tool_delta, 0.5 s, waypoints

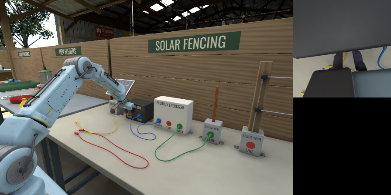R -141 363 985, 24 90 36, 83 0 -56, 21. Base. Camera 427, 0 25 97, 100 0 0

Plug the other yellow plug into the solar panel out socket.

R476481421514501470500 B500500500
